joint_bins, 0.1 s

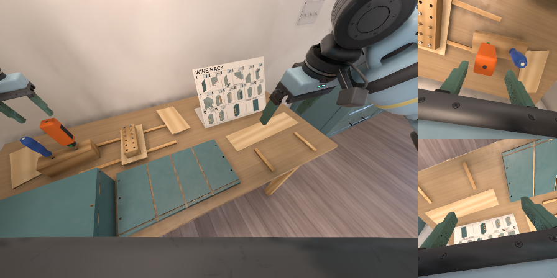R joints 106 40 -53 113 88 -115 48, 468 -196 327, 16 6 -98, -35 94 0, 110. L joints 120 63 -82 62 86 -101 28, 538 574 263, 1 0 -100, -50 87 0, 64. Torso joints 420. Base. Head 0 50. Camera 183 0 564, 64 0 -77, 0 -100 0

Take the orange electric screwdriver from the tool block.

128 128 128 128 128 128 128 255 128 128 128 128 128 128 128 147 128 128 128 128 128 128
